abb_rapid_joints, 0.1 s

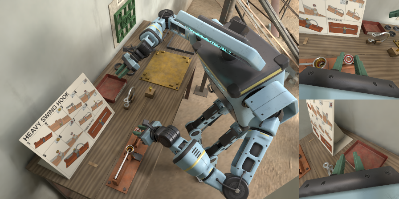R joints 104 77 -80 128 -139 49 57, 555 -323 158, 80 15 -58, 19 -98 0, 26. L joints 82 37 -57 111 -120 53 6, 560 41 115, 45 -68 -58, -84 -55 0, 31. Torso joints 383. Base. Camera 698 565 1001, -22 -60 -77, -94 34 1
T_ROB_R: MoveAbsJ [103.6,77.4,-80.4,127.6,-138.9,49.4,56.7], vmax, fine, tool0;
T_ROB_R: g_MoveTo 25.7;
T_ROB_L: MoveAbsJ [81.6,36.9,-57.1,111.1,-120.3,52.7,6.0], vmax, fine, tool0;
T_ROB_L: g_MoveTo 30.8;
Set_torso [383.1];
Set_base [0.0,0.0,0.0];

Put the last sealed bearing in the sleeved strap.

T_ROB_L: MoveAbsJ [81.7,38.1,-54.7,108.7,-124.0,53.6,10.8], vmax, fine, tool0;
T_ROB_L: g_MoveTo 0.0;
Set_base [-0.1,0.1,0.0];
